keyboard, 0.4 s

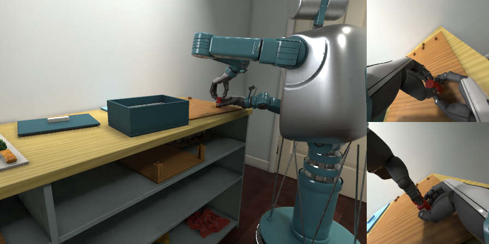R 204 239 1249, -95 24 -17, -17 0 98, 27, tips 15 25 125, 24 67 126, 6 67 125. L 198 203 1248, 0 100 0, 86 0 -50, 21, tips 15 -27 124, 24 -63 125, 7 -64 125. Base. Camera 1068, 1 27 96, 100 -2 0

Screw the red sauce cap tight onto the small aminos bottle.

R> x3 L> f2 s1 e14 x15 thumb 0 1 1
